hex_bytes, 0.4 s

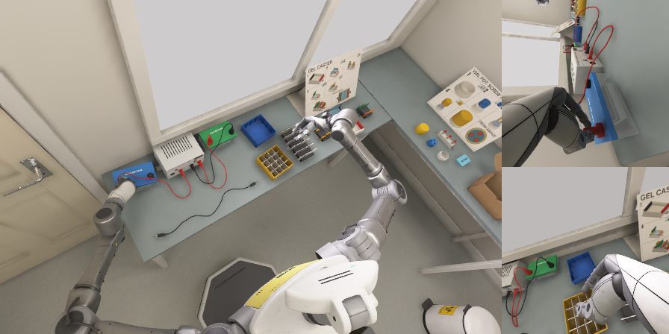R 392 1007 641, -59 70 -40, -13 41 90, 10, tips 16 32 134, 16 69 135, 7 47 80, -11 43 71. L -336 1148 411, -53 64 56, -70 6 -71, 0, tips 17 -40 133, 20 -62 136, 7 -48 68, -11 -47 60. Base. Camera 2029, 17 89 42, 98 -18 0

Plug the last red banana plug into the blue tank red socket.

806801804800800800E898008008008008008008008008008008008007B87FA7BB800800800FAE7EE8A58327E174C83C800800800800800800800800800
